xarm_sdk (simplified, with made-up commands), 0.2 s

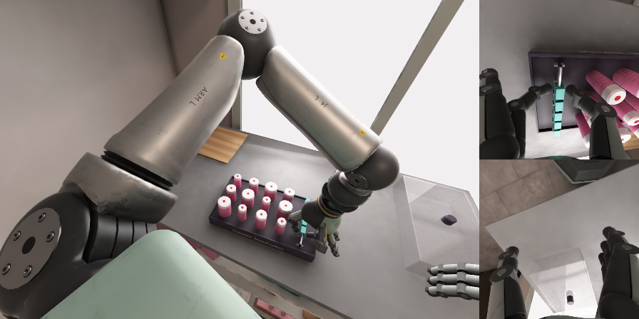R 453 -254 149, 0 0 -100, 0 100 0, 126, tips 0 -75 145, 23 74 147, 0 74 147, -23 74 147. L 428 74 62, -3 15 -99, -30 94 16, 21, tips 0 20 145, 23 -93 137, 0 -19 147, -23 -92 138. Base. Head 40 44. Camera 118 52 589, 55 47 -69, 65 -76 0
right.set_servo_cartesian([452.9, -253.9, 148.6, 180.0, -0.1, 180.0])
right.set_gripper_position(850)
right.move_thumb(0.0, -75.3, 145.1)
right.move_index(23.0, 73.7, 146.7)
right.move_middle(0.0, 73.7, 146.7)
right.move_ring(-23.0, 73.7, 146.7)
left.set_servo_cartesian([427.6, 73.6, 62.0, 171.1, 1.2, -162.7])
left.set_gripper_position(141)
left.move_thumb(0.0, 19.8, 145.0)
left.move_index(23.0, -93.3, 137.0)
left.move_middle(0.0, -18.9, 146.6)
left.move_ring(-23.0, -92.4, 137.6)
base.move(0.0, 0.0, 0.0)
head.move(40.3, 43.6)

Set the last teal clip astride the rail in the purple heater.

right.set_servo_cartesian([453.0, -253.7, 148.5, 180.0, -0.1, 180.0])
left.set_servo_cartesian([427.4, 73.9, 65.2, 171.0, 1.1, -162.7])
left.set_gripper_position(153)
left.move_thumb(0.0, 21.2, 144.9)
left.move_index(23.0, -100.6, 130.9)
left.move_middle(0.0, -19.9, 146.5)
left.move_ring(-23.0, -99.1, 132.5)
base.move(-0.1, 0.0, 0.0)
